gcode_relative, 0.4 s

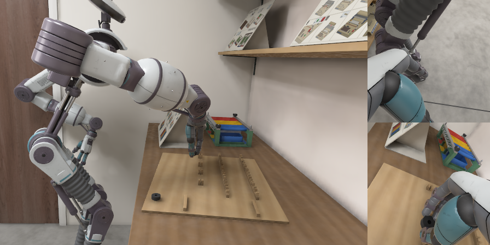R 384 -486 919, -1 0 -100, 67 74 -1, 20, tips 22 38 153, 33 79 154, 8 78 154. L -4 355 619, -53 33 -78, -1 92 40, 119, tips 21 14 152, 30 -130 154, 6 -130 154. Base. Camera -115 -1417 1280, 42 88 -23, 91 -42 6

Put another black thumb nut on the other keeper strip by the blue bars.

T1 G91 G1 X71.0 Y61.4 Z14.9 A0.0 B-0.3 C-6.7 S5.1
